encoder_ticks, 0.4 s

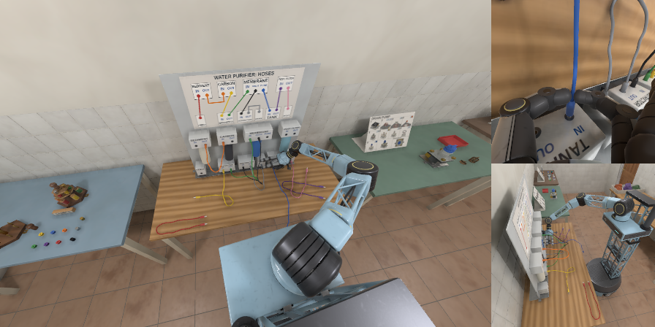R joints 67 99 66 75 -54 55 -96, 743 -254 854, 15 55 -82, 2 83 55, 3, tips 0 -15 159, 30 124 157, 0 11 161, -30 125 157. Torso joints 740. Base. Head -16 50. Camera 14 182 1887, 62 -18 -77, -28 -96 0
2813,3175,2795,2900,1432,2671,954,3,0,-15,159,30,124,157,0,11,161,-30,125,157,740,0,0,2048,1866,2617

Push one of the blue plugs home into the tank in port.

2812,3175,2795,2900,1432,2671,954,0,0,-5,153,30,117,163,0,-4,152,-30,118,163,740,0,0,2048,1867,2617
